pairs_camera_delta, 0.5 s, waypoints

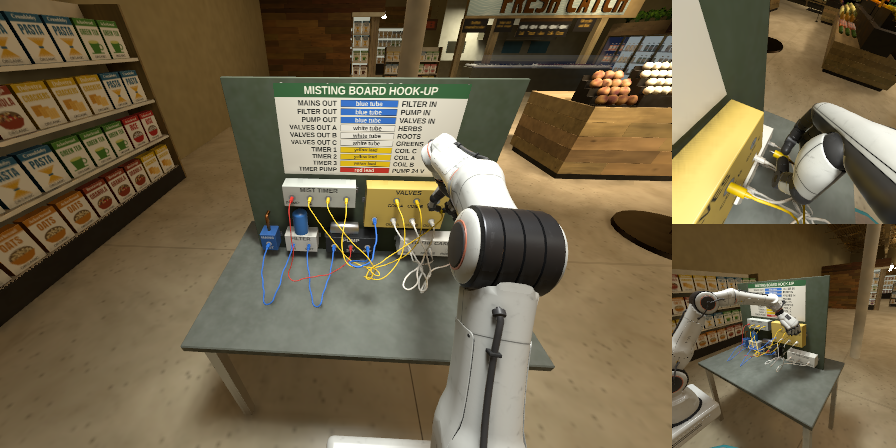R 374 -41 875, -14 54 83, 98 16 7, 0, tips 25 52 155, 26 78 157, 9 65 88, -14 61 79, -31 60 71. Base. Camera 1584, 0 -81 -59

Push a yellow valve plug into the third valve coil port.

position x=+4 y=-11 z=+16 rotation rx=-5.9 ry=-2.4 rz=-1.3 grip=+1 thumb thumb_x=+3 thumb_y=+13 thumb_z=-6 index index_x=+3 index_y=-12 index_z=-7 middle middle_x=+0 middle_y=-1 middle_z=+1 ring ring_x=+0 ring_y=+0 ring_z=+0 little little_x=+0 little_y=-1 little_z=+1
